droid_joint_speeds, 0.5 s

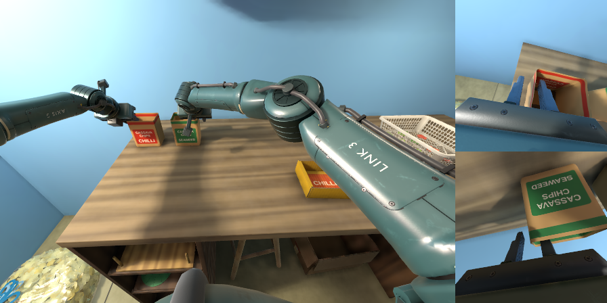R joints 101 -8 -123 39 82 -52 -113, 736 -10 103, 71 -9 -69, 13 99 0, 30. L joints 98 27 -111 48 -85 37 18, 770 253 103, 72 -10 -69, -13 -99 1, 30. Torso joints 314. Base. Head -10 38. Camera 114 -15 414, 78 -14 -61, -18 -98 0

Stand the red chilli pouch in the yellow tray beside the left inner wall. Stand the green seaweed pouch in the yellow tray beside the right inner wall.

[0.00, 0.00, 0.00, 0.00, 0.00, 0.00, 0.00, 0.98, 0.00, 0.00, 0.00, 0.00, 0.00, 0.00, 0.00, 0.99, 0.000, 0.000, 0.000, 0.000, 0.00, 0.00]
